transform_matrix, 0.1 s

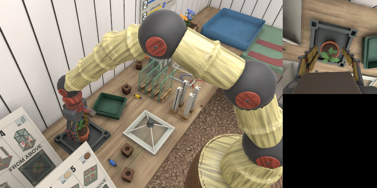R 708 24 70, 1 0 -100, 1 -100 0, 84. Camera 290 434 879, 23 -65 -72, -92 -38 5
matrix: 1.000 0.006 0.008 0.708 0.006 -1.000 0.004 0.024 0.008 -0.004 -1.000 0.070; gripper: 0.084

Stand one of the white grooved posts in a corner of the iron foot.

matrix: 1.000 0.006 0.009 0.709 0.006 -1.000 0.004 0.023 0.009 -0.004 -1.000 0.089
